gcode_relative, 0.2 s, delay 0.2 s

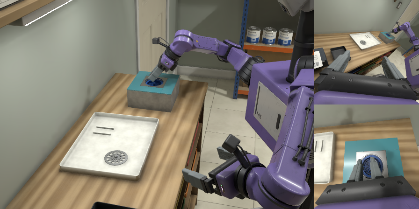R 439 -434 119, 56 -22 -80, -35 -94 1, 24. L 496 349 273, 31 -88 -37, -92 -38 13, 94. Base. Camera 749 937 793, -20 -84 -50, -97 23 0

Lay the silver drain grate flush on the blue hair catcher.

T1 G91 G1 X22.1 Y42.6 Z-0.6 A0.1 B0.6 C3.6 S28.0
